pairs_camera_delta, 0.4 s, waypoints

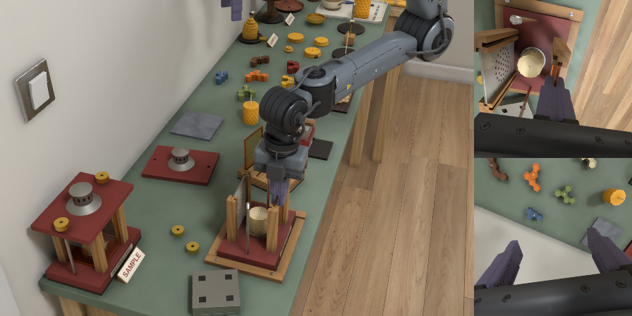R -17 -421 1560, 0 80 60, 29 58 -76, 94. L 85 79 1113, 1 80 60, 94 20 -27, 2. Base. Camera 869, 0 -80 -60

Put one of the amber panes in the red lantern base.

L: position x=+0 y=+7 z=+5 rotation rx=+0.0 ry=+0.0 rz=+0.0 grip=-2 | base forward=+0 left=+0 turn_left=+0.0
